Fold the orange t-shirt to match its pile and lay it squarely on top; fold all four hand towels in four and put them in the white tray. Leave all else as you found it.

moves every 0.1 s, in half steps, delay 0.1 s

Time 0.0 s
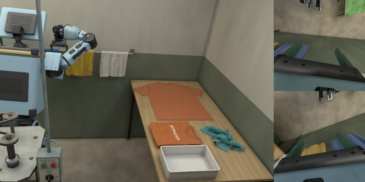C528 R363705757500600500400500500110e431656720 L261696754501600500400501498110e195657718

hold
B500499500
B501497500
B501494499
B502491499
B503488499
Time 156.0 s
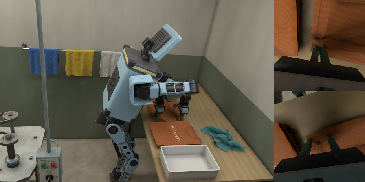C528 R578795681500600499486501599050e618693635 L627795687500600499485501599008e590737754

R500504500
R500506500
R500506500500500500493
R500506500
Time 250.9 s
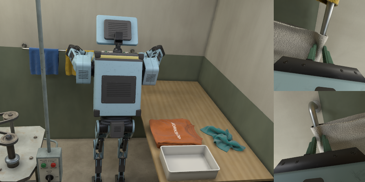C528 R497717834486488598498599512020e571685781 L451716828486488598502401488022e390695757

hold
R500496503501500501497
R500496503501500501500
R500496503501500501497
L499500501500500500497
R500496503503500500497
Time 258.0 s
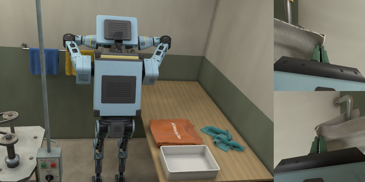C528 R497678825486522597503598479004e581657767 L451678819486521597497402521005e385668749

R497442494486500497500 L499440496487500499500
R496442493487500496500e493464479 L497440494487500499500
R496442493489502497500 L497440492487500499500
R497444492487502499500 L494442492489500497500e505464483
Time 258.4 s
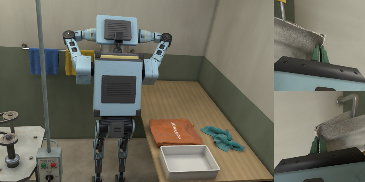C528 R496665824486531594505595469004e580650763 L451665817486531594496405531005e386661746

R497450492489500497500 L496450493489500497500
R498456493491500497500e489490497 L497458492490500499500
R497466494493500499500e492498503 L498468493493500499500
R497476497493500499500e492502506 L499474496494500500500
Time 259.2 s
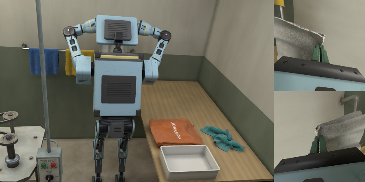C528 R495652822487541590506591460004e577648763 L450652815487541590495409540005e388655743

hold
hold
hold
hold
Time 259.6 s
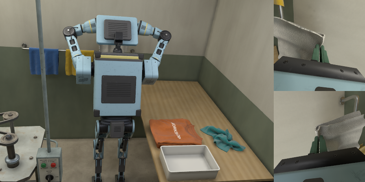C528 R495652822487541590506591460004e577648763 L450652815487540591495409540005e388655743

hold
hold
hold
hold
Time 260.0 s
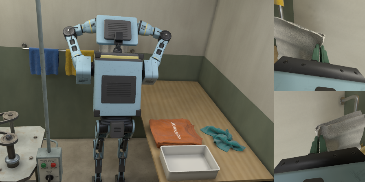C528 R495652822487541590506591460004e577648763 L450652815487540591495409540005e388655743

hold
hold
hold
hold
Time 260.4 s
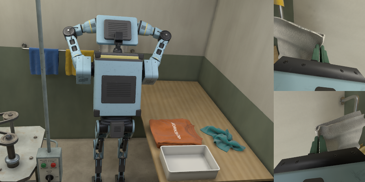C528 R495652822487541590506591460004e577648763 L450652815487540591495409540005e388655743

hold
hold
hold
hold
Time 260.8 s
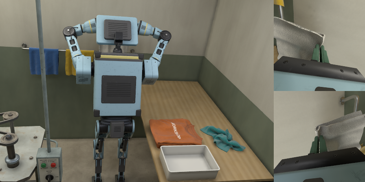C528 R495652822487541590506591460004e577648763 L450652815487540591495409540005e388655743

hold
hold
hold
B500500498
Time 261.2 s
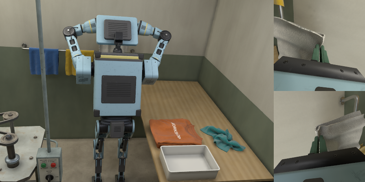C528 R495652822487541590506591460004e577648763 L450652815487540591495409540005e388655743

B500501493
B500501487
B501502480
B501502473
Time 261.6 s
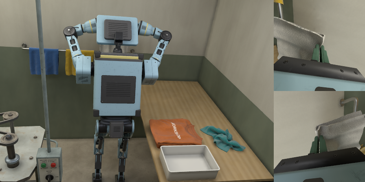C528 R499652822489541591505591460004e579648759 L453652816489540591496409540005e390655747

B501503466
B501503460
B502504454
L500500500 B502504449
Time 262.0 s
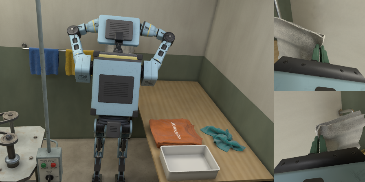C528 R512652820499541591501591459004e586648749 L467652819499541591500409541005e397655759

B502505443
B502505438
B503505434
B503505430
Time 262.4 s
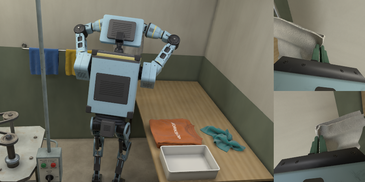C528 R534652814515541590494591460004e595648730 L489652822515541590507409540005e411655775

B503506426
B503507423
L499500499500500500500 B503507420
B503506418
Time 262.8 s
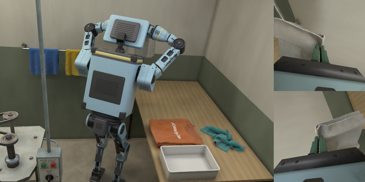C528 R561652801535541584485591462004e601648705 L518652819535541584516409538005e432655791

B503506417
B503507416
B504507415
B504507415
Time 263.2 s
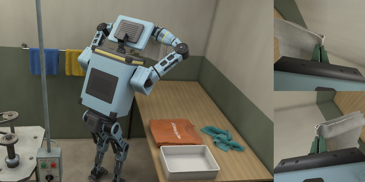C528 R586652780555541573476591467004e600648677 L549652808555541573525409533005e458655803

B503507416
B503507417
B503507419
B503506421
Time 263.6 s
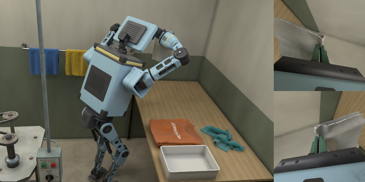C528 R605652754572541557468591474004e593648650 L576652790572541557532409525005e487655807

B503506424
B503506427
B503506431
B503505435
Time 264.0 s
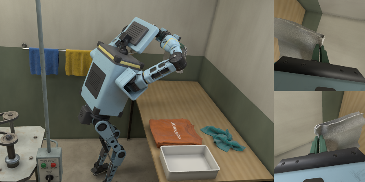C528 R615652726582541539463591482004e581648629 L596652768583541539537409517005e512655805

B502505439
B502504445
B502504450
B502504456
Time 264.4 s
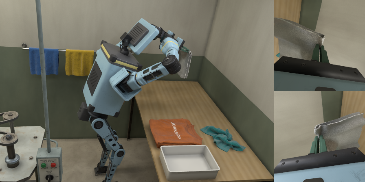C528 R619652704588541524461591489004e569648614 L607652748588541524539409511005e531655800

B501503462
B501502469
B501502475
B500502481
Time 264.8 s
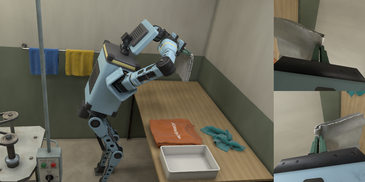C528 R620652690590541514460591493004e561648607 L613652735590541514540409506005e541655796

B500501488
hold
hold
hold
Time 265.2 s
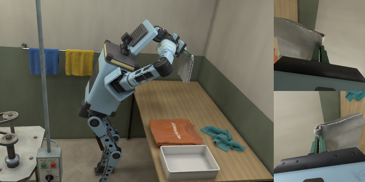C528 R619652686591541511460591495004e559648606 L614652732591541511540409505005e543655795

hold
hold
hold
hold
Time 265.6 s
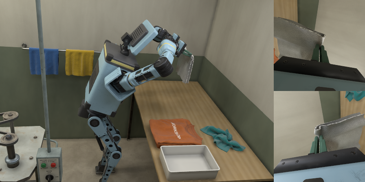C528 R620652686591541512460591494004e559648606 L614652732591541511540409505005e543655795

hold
hold
hold
R506514503 L506514503
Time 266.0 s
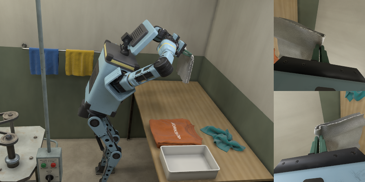C528 R620652686591541512460591494004e559648606 L614652732591541511540409505005e543655795

R511528505500500503500 L511528505500500503500
R519544510499500504500 L519544510500500506500
R523550511500500506500 L521550510500500506500
R526562514500500506500 L524562512500500506500
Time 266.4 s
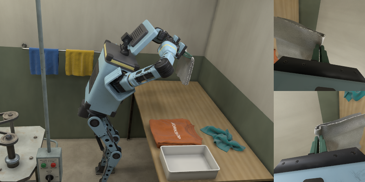C528 R623659687590543511458590494004e562651607 L617659733590543511543410505005e545659796

R526568514500498506500 L524568512500500506500
R526572514499498507500e519524507 L524572515499500507500
R524570512499500507500 L523570514499500507500
R521568512499500507500 L520568511499500507500e504528513
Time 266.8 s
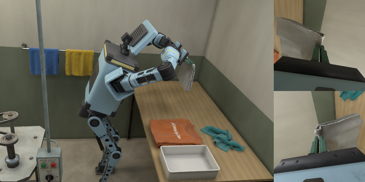C528 R628674690588547512454588493004e567657609 L622674736588547512547412506005e548667799

R519568512499498507500 L519568512499500507500
R517564511500498508500 L517566511499500507500
R516566510500500508500 L514566511499500507500
R514562508499500507500 L513560510499500507500
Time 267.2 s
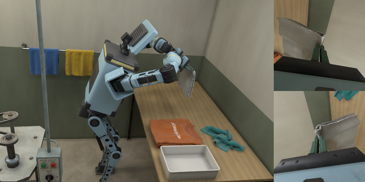C528 R633689693585552512449585492004e571663611 L626689738585551511551414507005e549674801

R511560508499500507500 L510560510499498507500
R510558507499500507500e511520508 L510558510499498507500
R510556507499500507500e510518510 L509556508499500507500e502520507
R507554507499498507500e510522507 L507554507499500507500
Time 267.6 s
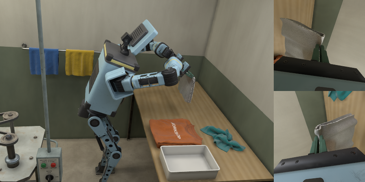C528 R635702694582556511445583492004e574668614 L629702740582556512555417508005e550680803

R506552506499498507500e510524504 L504554507500500508500
R506550506500500506500e509520506 L504552507500500508500
R504550504500500508500 L504550507499500507500
R503548503499500507500 L503546506499500507500
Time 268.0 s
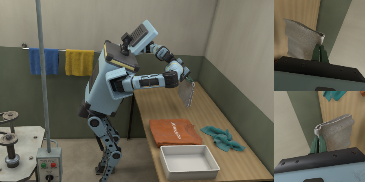C528 R637713696579560511441580491004e576673615 L630713742579560512559420508005e551685803

R503548503499500507500 L501546504499498507500
R500544503499500507500 L500544503499498507500
R499542501499498507500 L499544501499500507500
R500540500499498507500 L499542504499500507500
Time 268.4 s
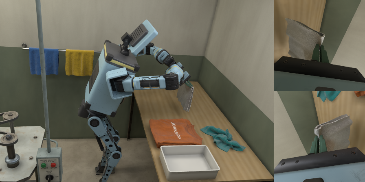C528 R637723696576564511436577490004e577678616 L630723743576564512563423509005e551689803

R500540500499500507500 L499540504499500507500
R496538499500500506500 L496536501499500507500
R491536497500500506500e501508499 L492534500500500506500
R487530496500500506500 L484532499499500504500
